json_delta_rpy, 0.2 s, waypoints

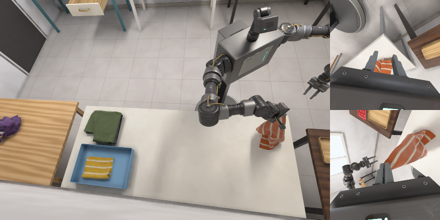R 501 -87 1236, 17 69 -70, 8 -72 -69, 2. L 448 305 1011, 17 -41 -89, 99 7 15, 39. Base. Camera 621 -770 2270, -43 10 -90, 46 88 -12

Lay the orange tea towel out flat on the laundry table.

{"right": {"position": {"x": -2.2, "y": 0.2, "z": 1.0}, "rotation": {"roll": 0.0, "pitch": -0.2, "yaw": 0.0}, "grip": 0.00}, "left": {"position": {"x": -1.3, "y": -0.5, "z": 0.4}, "rotation": {"roll": 0.0, "pitch": -0.2, "yaw": 0.0}}, "base": {"forward": -45.9, "left": 1.4, "turn_left": -4.1}}
